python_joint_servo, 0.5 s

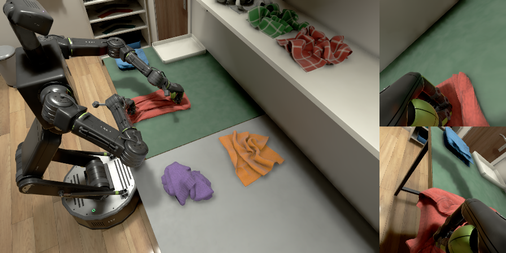R joints 58 46 -90 140 35 -61 34, 287 -41 827, 6 0 -100, 44 90 3, 0, tips 13 41 124, 21 46 124, 5 53 127, -12 48 122, -27 49 109. L joints 75 4 -94 72 40 -71 79, 577 -52 816, 1 1 -100, -100 -1 -1, 0, tips 20 -44 121, 22 -52 126, 4 -41 122, -13 -46 122, -28 -49 110. Torso joints 386. Base. Camera 201 -1016 1803, 28 59 -76, 91 -42 0
right.servo_j([1.015, 0.803, -1.566, 2.439, 0.611, -1.058, 0.594])
right.gripper.move(0.000)
right.move_thumb(0.013, 0.041, 0.124)
right.move_index(0.021, 0.046, 0.124)
right.move_middle(0.005, 0.053, 0.127)
right.move_ring(-0.012, 0.048, 0.122)
right.move_little(-0.027, 0.049, 0.109)
left.servo_j([1.315, 0.075, -1.642, 1.255, 0.694, -1.234, 1.382])
left.gripper.move(0.000)
left.move_thumb(0.020, -0.044, 0.121)
left.move_index(0.022, -0.052, 0.126)
left.move_middle(0.004, -0.041, 0.122)
left.move_ring(-0.013, -0.046, 0.122)
left.move_little(-0.028, -0.049, 0.110)
torso.move(0.386)
base.move(0.000, 0.000, 0.000)

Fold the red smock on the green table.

right.servo_j([1.016, 0.801, -1.565, 2.437, 0.614, -1.059, 0.594])
right.gripper.move(0.018)
right.move_thumb(0.015, 0.027, 0.124)
right.move_index(0.022, 0.065, 0.126)
right.move_middle(0.004, 0.066, 0.125)
right.move_ring(-0.013, 0.068, 0.123)
right.move_little(-0.028, 0.069, 0.110)
left.servo_j([1.312, 0.065, -1.640, 1.222, 0.699, -1.217, 1.364])
left.gripper.move(0.045)
left.move_thumb(0.015, -0.013, 0.125)
left.move_index(0.022, -0.080, 0.126)
left.move_middle(0.004, -0.080, 0.127)
left.move_ring(-0.014, -0.082, 0.123)
left.move_little(-0.029, -0.080, 0.110)
